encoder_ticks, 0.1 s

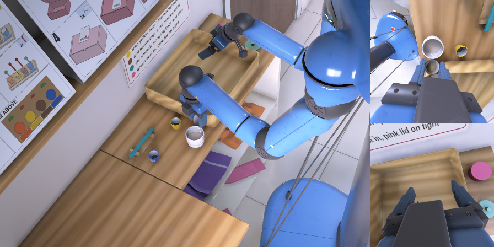R joints 20 -9 114 0 -66 0, 495 -366 116, 60 -22 -77, -34 -94 0, 94. L joints -32 18 88 3 -105 89, 473 -41 99, -1 -5 -100, 83 -56 2, 36. Torso joints 756. Base. Camera 139 1037 1554, 20 -57 -79, -97 -21 -10
2275,1951,3350,2048,1297,2047,94,1687,2258,3049,2082,849,3055,36,756,0,0,2048

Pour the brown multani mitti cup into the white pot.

2275,1950,3351,2049,1297,2047,94,1691,2263,3024,2100,857,3095,32,756,0,0,2048
